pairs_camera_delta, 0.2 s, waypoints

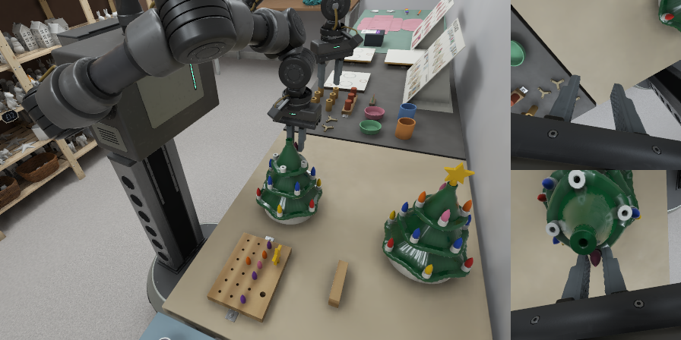R 109 -66 775, 7 77 64, -88 -25 41, 17. L 219 -262 866, 8 77 63, -95 25 -19, 40. Base. Camera 1460, -8 -77 -63

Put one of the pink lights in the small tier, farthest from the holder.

R: position x=+0 y=+0 z=+0 grip=+10 | L: position x=+0 y=+0 z=+0 | base forward=+0 left=+0 turn_left=+0.0
